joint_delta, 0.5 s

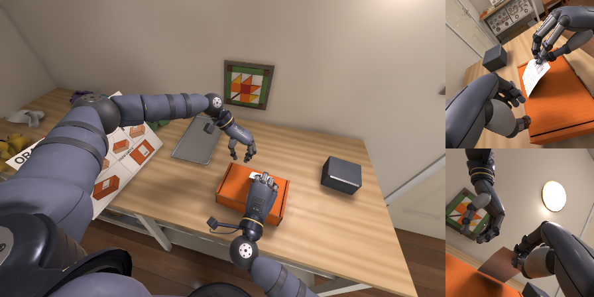R joints 14 11 -71 104 -80 -73 85, 476 35 155, 88 -2 -47, 47 -1 88, 0, tips 16 41 124, 22 51 125, 5 53 124, -12 47 121, -27 50 110. L joints 82 40 -98 79 125 -55 -56, 550 126 145, -13 -7 -99, -15 99 -5, 24, tips 15 -27 124, 21 -66 125, 4 -66 125, -13 -67 122, -27 -70 110. Torso joints 767. Base. Camera 124 30 659, 63 25 -73, 37 -93 0

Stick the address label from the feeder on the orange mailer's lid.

R472503475452452484564500t502510496i498492497m500496498r500500500 L502396468512461527545501t500500500i500500500m500500501l500500500 T501 B500500500
